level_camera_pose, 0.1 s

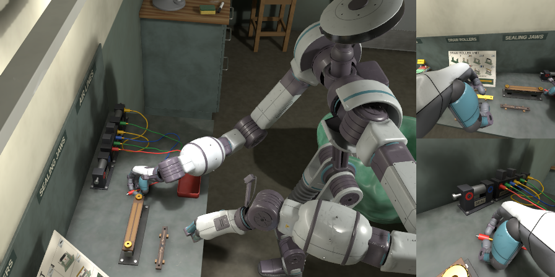R -225 1464 1225, -38 90 -22, -50 1 86, 2, tips 25 40 133, 27 72 136, 9 54 93. L 52 1128 810, -16 90 40, 93 0 36, 11, tips 24 -36 133, 26 -80 135, 9 -55 93. Base. Camera 1464, 4 68 73, 100 -5 0
R444866556462590478450501586002t500500500i500500500m500500500 L513782452484590540593500536011t500500500i500500500m500500500 B500500500

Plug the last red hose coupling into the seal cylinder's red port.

R444861556462590478451501587001t501514492i503487491m500499497 L513782452484590540593500536012t500501500
